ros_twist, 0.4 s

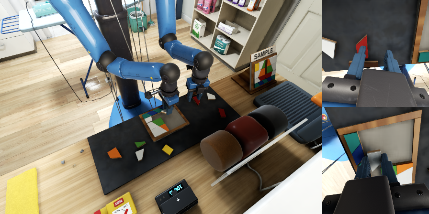R 464 31 844, 0 -1 -100, 100 -1 0, 25. L 462 189 841, 0 0 -100, -31 -95 0, 39. Base. Camera 836 -210 1449, -53 29 -80, 48 88 0

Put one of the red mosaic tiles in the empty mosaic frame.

right_twist: {linear: {x: -0.025, y: 0.077, z: -0.009}, angular: {x: 0.00, y: 0.00, z: 0.03}}
right_gripper: {position: 0.019}
left_twist: {linear: {x: -0.008, y: 0.073, z: -0.017}, angular: {x: -0.01, y: 0.00, z: 0.41}}
left_gripper: {position: 0.039}
cmd_vel: {linear: {x: 0.000, y: 0.000}, angular: {z: 0.000}}
